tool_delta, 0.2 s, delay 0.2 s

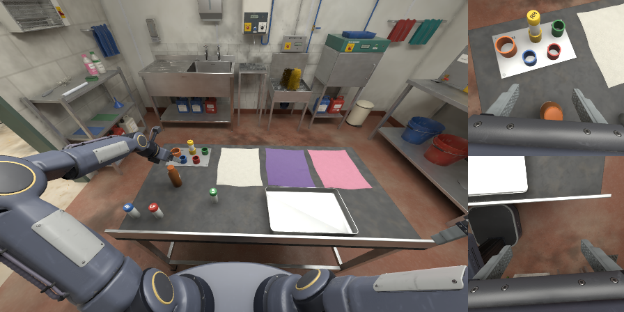R 566 416 129, 0 100 0, 100 0 0, 110. L -308 540 531, 21 84 50, 92 1 -39, 85. Base. Head 0 45. Camera 709, 0 70 71, 100 0 0

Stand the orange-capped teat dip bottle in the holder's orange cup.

R500500500500500500500 L459511466491499512500 B500500500 E499500
